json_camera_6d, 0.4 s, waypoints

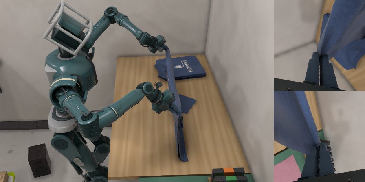R 194 98 1422, 76 51 40, 65 -62 -44, 4. L 184 -274 1918, 66 16 74, -65 62 44, 4. Base. Camera 2079, -3 -80 -60
{"right": {"position": [0.194, 0.098, 1.422], "rotation": [-0.024, -0.600, 0.800, 0.649, -0.618, -0.444], "gripper": 0.004}, "left": {"position": [0.184, -0.274, 1.918], "rotation": [0.385, 0.771, -0.507, -0.650, 0.617, 0.444], "gripper": 0.004}, "base": [0.000, 0.000, 0.000]}

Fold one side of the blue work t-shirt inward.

{"right": {"position": [0.154, 0.128, 1.443], "rotation": [-0.024, -0.598, 0.801, 0.704, -0.579, -0.412], "gripper": 0.006}, "left": {"position": [0.144, -0.243, 1.941], "rotation": [0.359, 0.792, -0.494, -0.705, 0.577, 0.413], "gripper": 0.000}, "base": [0.000, 0.000, 0.000]}
